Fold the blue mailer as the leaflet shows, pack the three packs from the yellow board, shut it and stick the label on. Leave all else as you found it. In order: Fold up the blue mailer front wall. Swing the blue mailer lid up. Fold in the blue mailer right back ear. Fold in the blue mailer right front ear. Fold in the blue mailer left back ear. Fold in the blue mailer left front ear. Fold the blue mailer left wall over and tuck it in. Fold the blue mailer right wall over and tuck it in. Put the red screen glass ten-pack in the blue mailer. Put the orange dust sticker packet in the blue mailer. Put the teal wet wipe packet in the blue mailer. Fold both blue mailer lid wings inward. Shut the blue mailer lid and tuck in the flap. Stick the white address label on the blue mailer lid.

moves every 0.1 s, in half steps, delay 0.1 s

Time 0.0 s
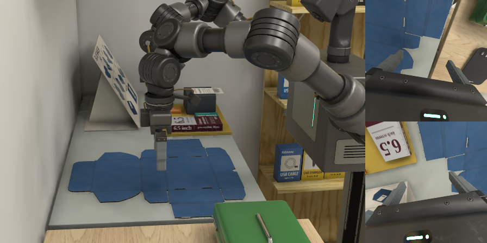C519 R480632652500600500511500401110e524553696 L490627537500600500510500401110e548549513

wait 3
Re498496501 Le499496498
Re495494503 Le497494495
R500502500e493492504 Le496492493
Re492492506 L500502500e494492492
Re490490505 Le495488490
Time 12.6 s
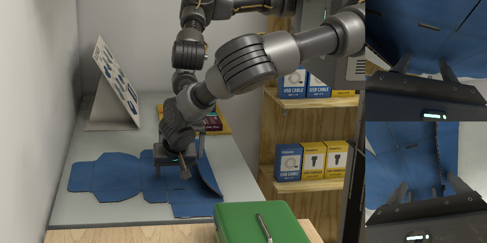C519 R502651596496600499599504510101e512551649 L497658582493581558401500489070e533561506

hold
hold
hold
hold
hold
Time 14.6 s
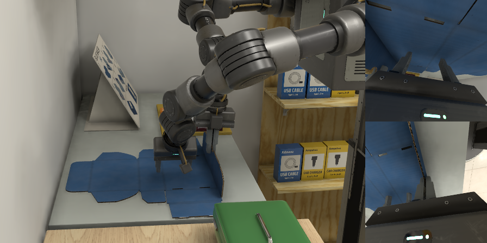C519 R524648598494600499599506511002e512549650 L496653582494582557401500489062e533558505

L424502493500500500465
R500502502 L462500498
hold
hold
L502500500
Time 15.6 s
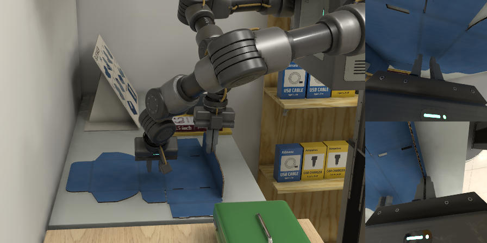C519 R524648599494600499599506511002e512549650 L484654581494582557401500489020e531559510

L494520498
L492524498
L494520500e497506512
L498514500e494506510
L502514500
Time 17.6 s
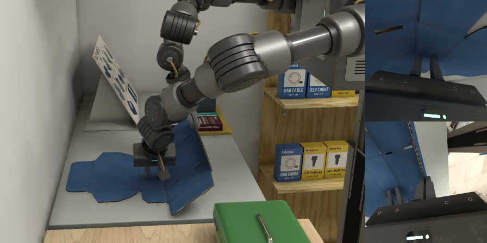C519 R514629597530595503595470510002e512538650 L483658581493581558401500489020e530562512

R530540505499500522500e493516516 L502514500496500498540
R532548505497500524500e496522508 L506482494494500498540
R532556505497500528500e500524496 L513448485490500498540
R528556503497500528500e501526488 L530440461482500499540
R526554503497500526500 L551460438470500497540e514440463
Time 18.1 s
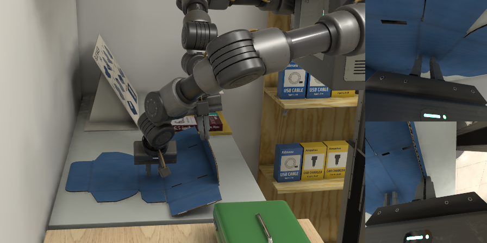C519 R521640598509600501599491510002e511543651 L484652579494584555401500489020e530554509

R518544501497500522500 L566484421464500496540
R512536501499500518500 L566492417460500494540
R504520500498500510500 L566500411462500494540e515464475
L566506411464502494536e517480471
L564518407472502495500e526502457
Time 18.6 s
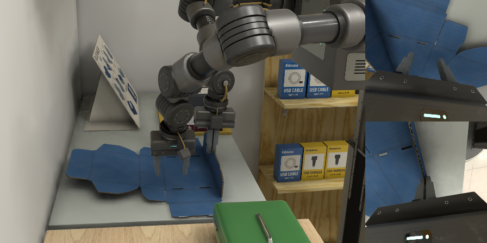C519 R524648598494600499599506510002e512547648 L499649561496596529401500489075e535545501

L560528405480500497500e538522446
L554542403490500498500e549534434
R500502500500500500500 L546546412e551540436
L529538441e538536456
L513524473e523530477
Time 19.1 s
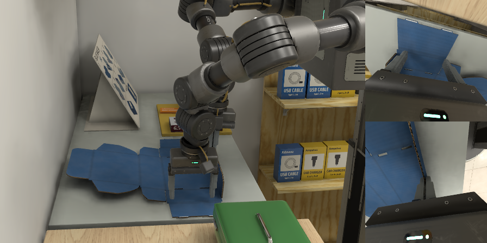C519 R524648598493600499599507510002e512547648 L512657539498598518401500490090e544552488

L502514496
R498502502500500500540 L498514504
R498500502500500498540 L498514502
R498498502500500498540 L498518502
R498498500500500496540
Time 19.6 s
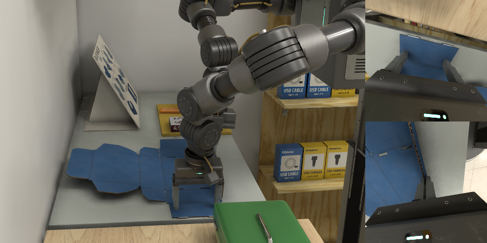C519 R525648598494600499599506510012e512547648 L512659538498598517401500490090e545554487

R496498500500500498540
R496500498
hold
hold
hold
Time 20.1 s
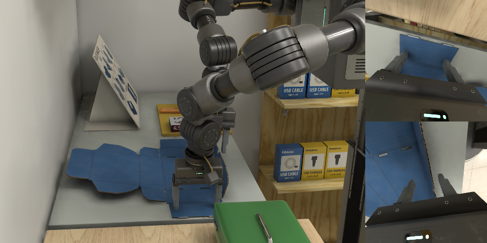C519 R525648599494600499599506510059e512547649 L512659538498599517401500490090e545554488

hold
hold
L498518502
R494502498
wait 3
R482466501500500500540
R466432502496502498500
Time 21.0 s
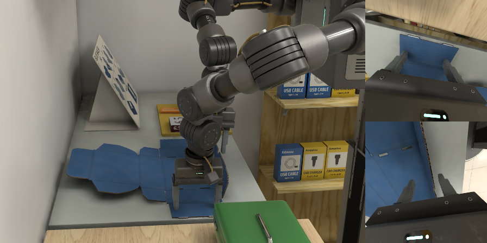C519 R524647599495600499599505510059e512546649 L512659538498599517401500490090e545554488

R432430509488506499500
R407460520482510497500
R389482527478514495500
R383488527474514495500e483502601
R385488525474514495500
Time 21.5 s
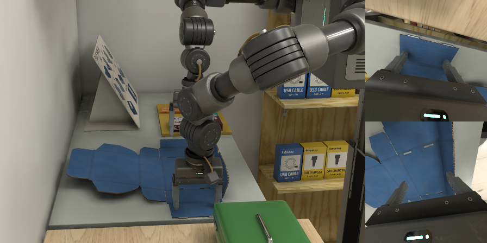C519 R504636603496599485600504501099e508540668 L512659538498599517401500490090e545554488

R387490523474514497500
R385492521476514497500
R383496521476514497500
R383500517476514497500
R383506515474514497500
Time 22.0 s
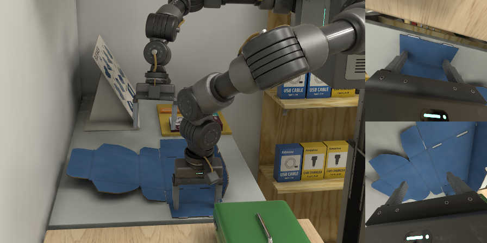C519 R478634609496594466599500490099e507545682 L512659538498599517401500490090e545554488

R380508513474514497500e500534508
R384516511476514497500e501538488
R398540505482512499500
R418562500488512499500
R450554496
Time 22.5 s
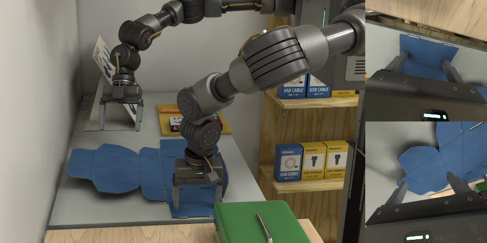C519 R453640611494587451598496480099e507556678 L512659538498599517401500490090e545554487

R478528495498504500500
hold
hold
hold
hold
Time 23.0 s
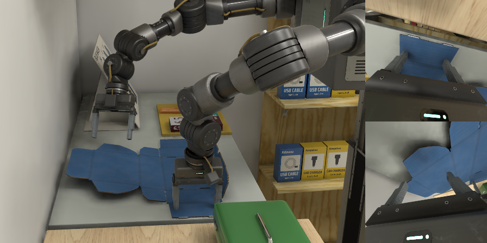C519 R451643611493586450598496479099e508559674 L512659538498599517401500490090e545554487

hold
R496504498
hold
hold
R498504498
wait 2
R494542500500502500500
